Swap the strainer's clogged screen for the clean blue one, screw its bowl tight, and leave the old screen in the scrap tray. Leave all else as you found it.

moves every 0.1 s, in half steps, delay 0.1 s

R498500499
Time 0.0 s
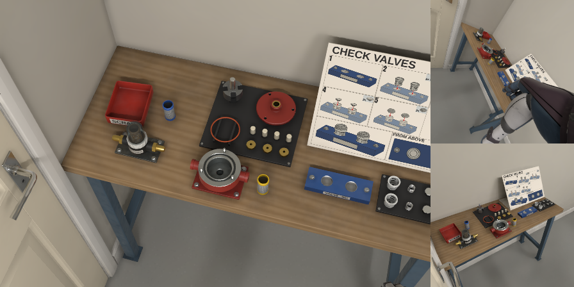C559 R568792318500600500478500598081t513490603i518589604m503590605r489590602l476588586e614777250

B501501500
B505503499
B511505498
B517507497
R496500502 B523510496
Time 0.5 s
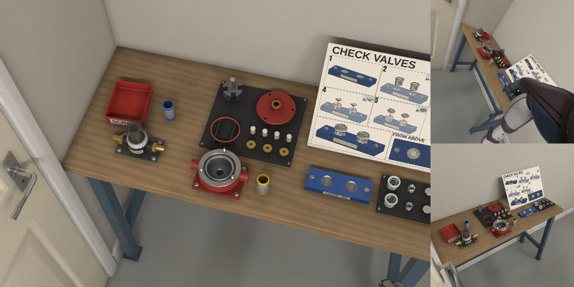C559 R567792320500600500479500598081t513490603i518589604m503590605r489590602l476588586e613777252

B528513496
B532515495
B536517494
B541519493
B546521493
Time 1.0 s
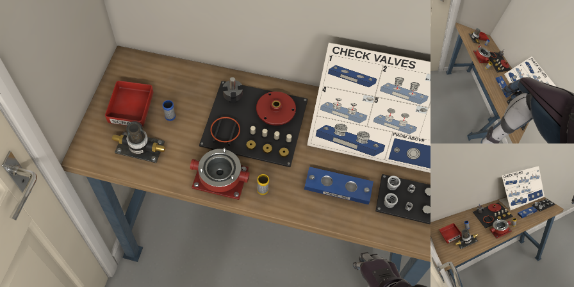C559 R558792335500600500481500598081t513490603i518589604m503590605r489590602l476588586e604777264

B550523492
B553524491
B556526491
B559527490
B562528490
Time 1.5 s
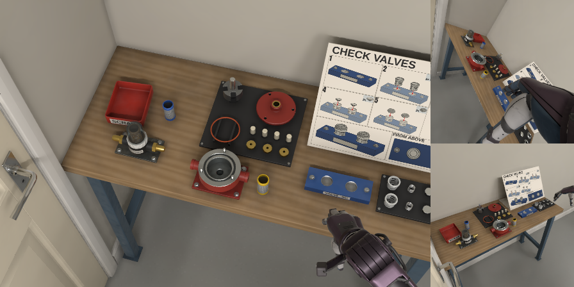C559 R544792360500600500484500599081t513490603i518589604m503590605r489590602l476588586e588777287

B564529490
B565530489
B565530489
B567531489
B567530489
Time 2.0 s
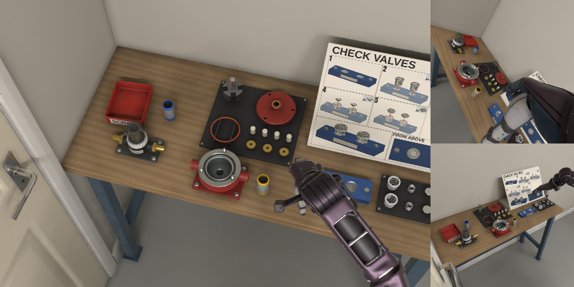C559 R528792390500600500488500599081t513490603i518589604m503590605r489590602l476588586e569777315

B566530489
B566530489
B563529490
B563529490
B560528490
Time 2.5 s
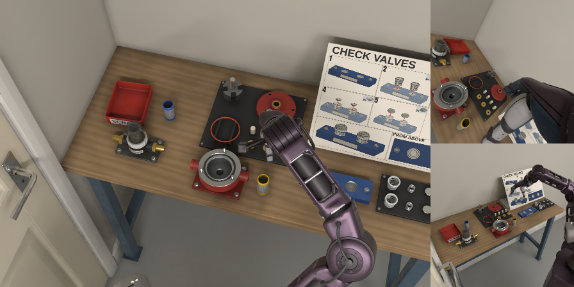C559 R513792422500600500492500600081t513490603i518589604m503590605r489590602l476588586e551777345

B558526490
B554524491
B551523492
B547522492
B543520493
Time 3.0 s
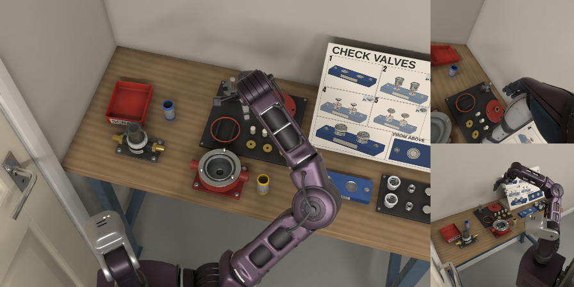C559 R502792447500600500495500600081t513490603i518589604m503590605r489590602l476588586e536777372

B538518494
B534516495
B528513495
B524511496
B518509497
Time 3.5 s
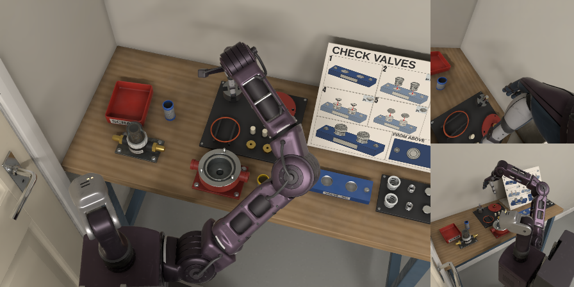C559 R494792466500600500498500600081t513490603i518589604m503590605r489590602l476588586e527777389

B513506498
B507503499
hold
hold
hold
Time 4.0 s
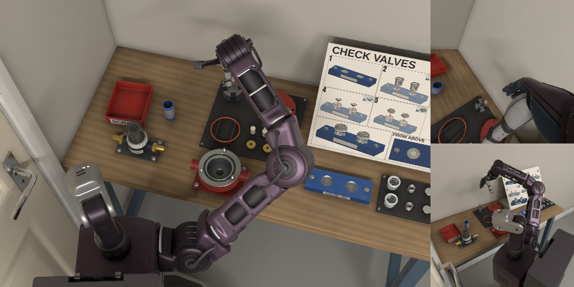C559 R493792471500600500498500600081t513490603i518589604m503590605r489590602l476588586e524777395

hold
hold
R498492499e501494498
R498478499e501480498
R498462499e500466500
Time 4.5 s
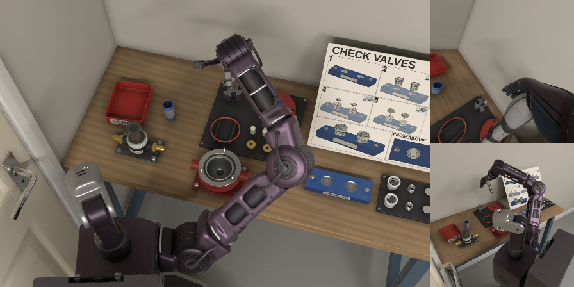C559 R493791470500600500498500600081t513490603i518589604m503590605r489590602l476588586e524776395

R497450498e499458502
R497448498e499456502
R498452499e500456500
R498456499e500456500
R498456499e500458500
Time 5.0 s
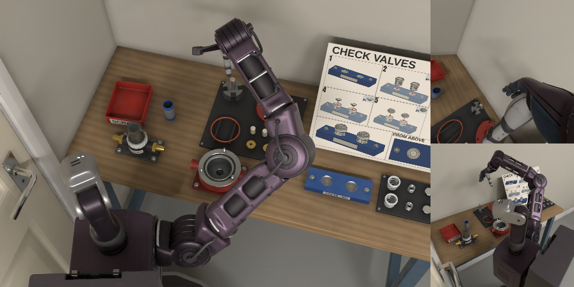C559 R493778470500600500498500600081t513490603i518589604m503590605r489590602l476588586e524766395

R497458501e500460500
R497462501e503462499
R498470499e507464497
Re507478497
hold
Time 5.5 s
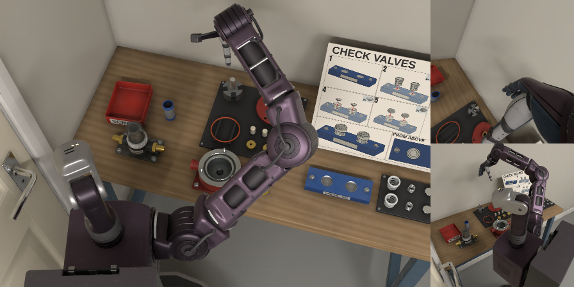C559 R493769470500600500498500600081t513490603i518589604m503590605r489590602l476588586e524755395

hold
hold
hold
R482510496500506500500t500505501i500495501m500495500r500495500l500497502
R463522491500512500500
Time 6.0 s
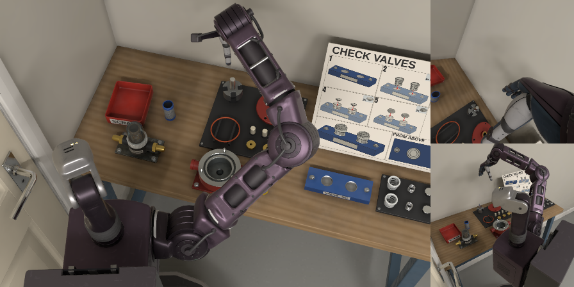C559 R492769470500600500499500600081t513490603i518589604m503590605r489590602l476588586e524754394

R447534486500518500500i500494501m500495500r500495500l500497502
R437544484500526500500t500502500i500499500m500499500r500496500l500497502
R424554481500538500500t500510502i500496501m500498500
R414562480500548500500t500502500i500499500m500497500e443456516
R408566478500556500500t500509501i500496500e418444522
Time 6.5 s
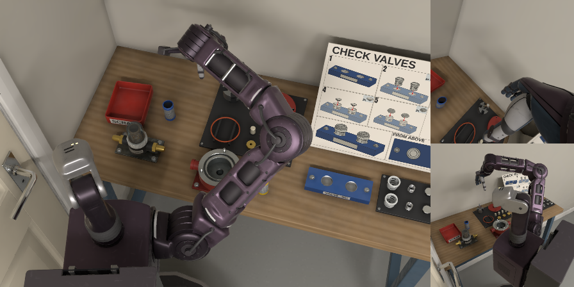C559 R477781467500600500523500597072t513499605i518582606m503584605r490582602l476583588e520750396

R405566479500562500500t500515501i500492501m500496501e389436523
R408566478500564500500t500497499i500501499m500499500e368444527
R406568477500566500500e349452524
R408568478502566501500i500505499e347474530
R407566480502566501500m500501500e358498539
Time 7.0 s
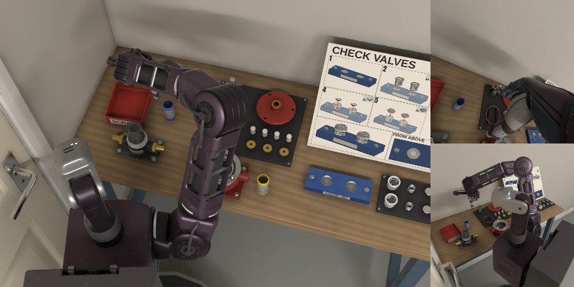C559 R453799461501600500572500569068t513500605i518580605m503581605r490582602l476583589e489736402

R408568478499562502500e367518540
R411570480499556502500e371528530
R426578483500548500500
R443582486500540500500
R468580492500526500500e458548545
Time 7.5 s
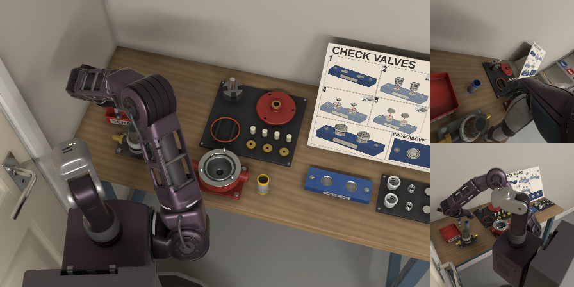C559 R431819456501600500597499525072t513497604i518581605m503582605r490582602l476583589e455740411

R486570496502514501500e489542545
R497558498501506503500e504536540
R499548497e508532533
R499534497500500500500e508526526
R500522500e506518518
